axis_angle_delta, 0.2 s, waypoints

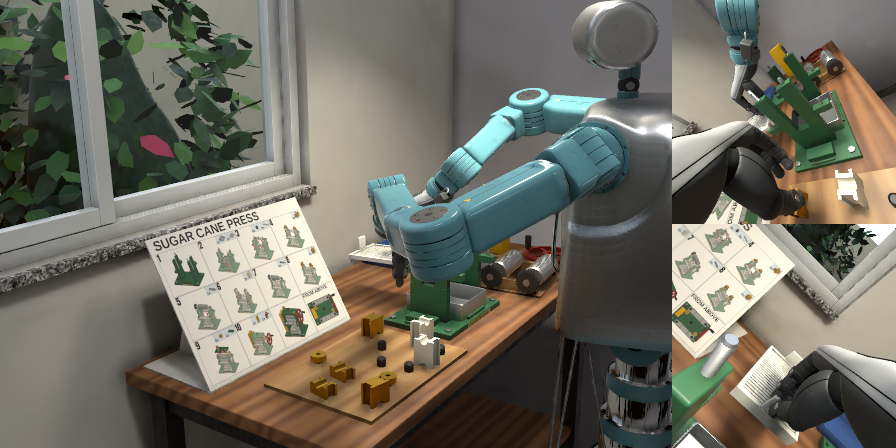R 529 6 148, 9 1 -100, 99 5 9, 0, tips 16 40 124, 21 54 125, 5 54 126. L 418 215 153, 2 -4 -100, -48 88 -4, 28, tips 15 -26 125, 21 -68 126, 4 -68 125. Base. Camera -343 1433 647, 58 -77 -26, -80 -60 -2

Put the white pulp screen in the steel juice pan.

right position: 0.0 0.0 0.0; rotation: 0.01 -0.06 1.00 0.5; thumb: 0.7 4.4 -2.9; index: -0.3 -3.0 -1.8; middle: 0.0 -1.7 -1.0
left position: 0.6 2.5 -4.7; rotation: 0.26 -0.13 -0.96 7.6; gripper: 2.8; thumb: 0.0 0.0 0.0; index: 0.0 0.0 0.0
